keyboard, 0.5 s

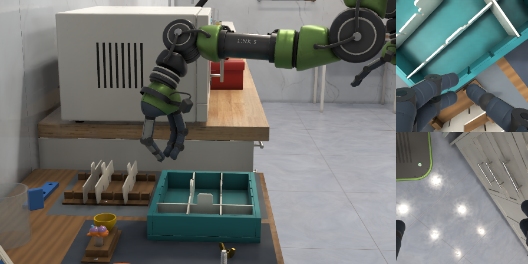R 495 279 1481, -28 94 19, -77 -34 54, 126, tips 0 -75 146, 12 74 147, -12 74 147. L -67 343 1128, 7 100 6, -74 9 -66, 9, tips 0 14 145, 12 -12 147, -12 -12 146. Base. Camera 470, 0 25 97, 100 -1 0

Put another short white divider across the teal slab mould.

L> a51 f6 w62 e28
